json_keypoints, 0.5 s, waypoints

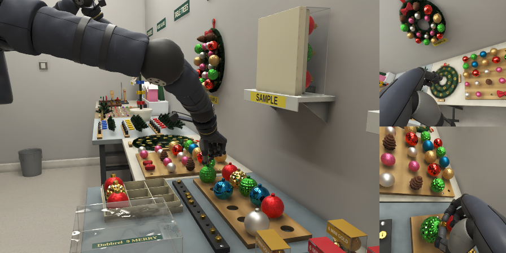R 655 -244 60, 0 0 -100, 91 41 0, 2, tips 17 34 106, 18 59 108, 7 43 69, -10 41 61, -21 41 55. L 559 170 427, 0 0 -100, -100 0 0, 96, tips 15 12 123, 21 -106 124, 4 -106 125, -13 -107 122, -28 -104 102. Base. Camera -111 -965 377, 68 72 -18, 73 -69 0
{"right": {"points": [655.3, -243.7, 179.8, 645.1, -248.4, 59.8, 665.4, -239.2, 59.8], "thumb": [17.4, 33.8, 105.8], "index": [18.2, 58.8, 107.6], "middle": [6.8, 43.2, 68.7], "ring": [-10.0, 41.0, 60.8], "little": [-21.4, 40.5, 55.1]}, "left": {"points": [559.3, 170.0, 547.4, 500.9, 170.0, 427.5, 616.9, 170.0, 427.2], "thumb": [15.1, 12.0, 123.1], "index": [21.1, -105.7, 124.2], "middle": [4.0, -106.2, 125.3], "ring": [-12.5, -106.9, 121.5], "little": [-28.1, -104.4, 102.2]}, "base": [0.0, 0.0, 0.000]}

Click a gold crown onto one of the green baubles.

{"right": {"points": [655.5, -243.9, 169.5, 646.1, -248.3, 49.5, 664.9, -239.8, 49.5], "thumb": [17.4, 34.5, 105.4], "index": [18.2, 56.9, 106.7], "middle": [6.7, 43.2, 68.6], "ring": [-10.1, 40.4, 61.2], "little": [-21.0, 40.6, 55.2]}, "left": {"points": [559.1, 169.9, 547.4, 500.8, 169.9, 427.6, 616.8, 169.9, 427.3]}}
